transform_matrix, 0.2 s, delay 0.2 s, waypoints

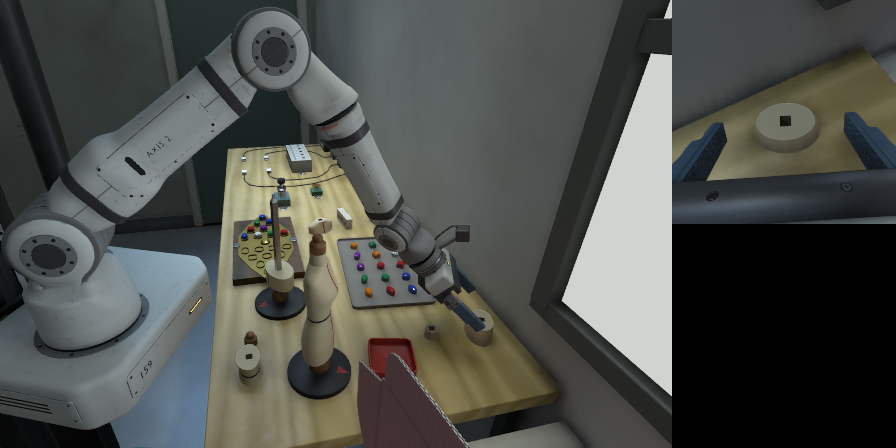R 700 230 68, 72 1 -69, 1 -100 0, 106. Base. Camera 537 -408 562, -16 87 -47, 98 18 1
matrix: 0.690 0.011 0.724 0.700 0.010 -1.000 0.006 0.230 0.724 0.004 -0.690 0.068; gripper: 0.106
base: 0.000 0.000 0.000

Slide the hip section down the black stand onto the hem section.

matrix: 0.689 0.004 0.725 0.719 0.004 -1.000 0.002 0.229 0.725 0.002 -0.689 0.029; gripper: 0.093
base: 0.000 0.000 0.001
